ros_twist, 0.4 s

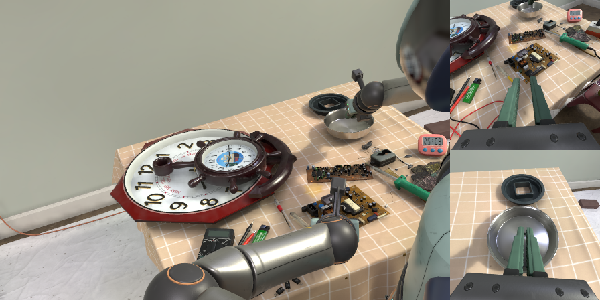R 363 -758 585, 40 -65 -65, -86 -51 -1, 4. L 283 -246 624, 21 -79 -58, -97 -26 0, 19. Camera 115 408 1247, 44 -72 -53, -89 -44 -14

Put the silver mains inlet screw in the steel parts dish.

right_twist: {linear: {x: 0.004, y: -0.012, z: -0.077}, angular: {x: 0.00, y: 0.00, z: 0.00}}
right_gripper: {position: 0.000}
left_twist: {linear: {x: 0.000, y: 0.000, z: 0.000}, angular: {x: 0.00, y: 0.00, z: 0.00}}
left_gripper: {position: 0.040}
